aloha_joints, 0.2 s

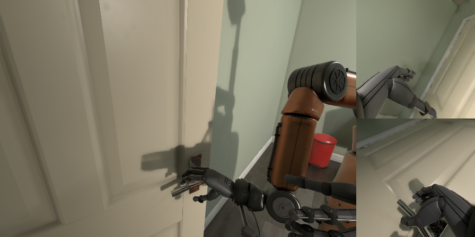R joints -17 75 0 88 44 -86 -30, 645 -68 1036, 69 -38 -61, 54 -28 79, 47, tips 13 9 105, 18 68 105, 3 69 105, -10 69 102. L joints -8 33 -8 136 5 -81 62, 544 147 1217, 85 -52 -10, -53 -83 -18, 81, tips 13 10 103, 18 -89 104, 3 -89 105, -11 -90 102. Torso joints 246. Camera 716 322 1404, -8 -92 -38, -100 9 1
[-0.134, 0.571, -0.138, 2.369, 0.087, -1.410, 1.075, 1.00, 0.013, 0.010, 0.103, 0.018, -0.089, 0.104, 0.003, -0.089, 0.105, -0.011, -0.090, 0.102, -0.300, 1.303, -0.006, 1.543, 0.768, -1.505, -0.524, 0.58, 0.013, 0.009, 0.105, 0.018, 0.068, 0.105, 0.003, 0.069, 0.105, -0.010, 0.069, 0.102, 0.246]

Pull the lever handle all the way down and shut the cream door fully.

[-0.133, 0.571, -0.138, 2.369, 0.087, -1.410, 1.076, 1.00, 0.013, 0.010, 0.103, 0.018, -0.089, 0.104, 0.003, -0.089, 0.105, -0.011, -0.090, 0.102, -0.254, 1.354, -0.037, 1.446, 0.726, -1.440, -0.521, 0.56, 0.013, 0.011, 0.105, 0.018, 0.067, 0.105, 0.003, 0.067, 0.105, -0.010, 0.068, 0.102, 0.246]
